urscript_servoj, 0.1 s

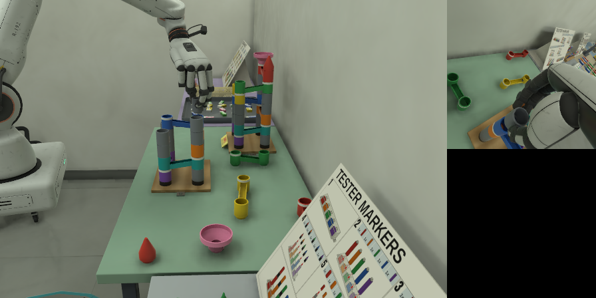R joints -30 22 91 -65 95 86, 605 160 240, -1 0 -100, 28 -96 -1, 30, tips 21 38 177, 33 90 178, 9 89 178, -14 61 79, -31 59 72. Torso joints 528. Base. Camera 360 -988 556, 26 89 -38, 96 -28 0
servoj([-0.5200, 0.3887, 1.5918, -1.1270, 1.6545, 1.4993])
rq_move(200)
set_thumb([0.021, 0.038, 0.177])
set_index([0.033, 0.090, 0.178])
set_middle([0.009, 0.089, 0.178])
set_ring([-0.014, 0.061, 0.079])
set_little([-0.031, 0.059, 0.072])
set_torso([0.528])
set_base([0.000, 0.000, 0.0000])

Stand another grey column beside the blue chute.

servoj([-0.5187, 0.3920, 1.5917, -1.1231, 1.6515, 1.4998])
rq_move(227)
set_thumb([0.022, 0.053, 0.173])
set_index([0.033, 0.082, 0.176])
set_middle([0.008, 0.082, 0.176])
set_ring([-0.015, 0.062, 0.079])
set_little([-0.030, 0.059, 0.072])
set_base([0.000, 0.000, 0.0001])
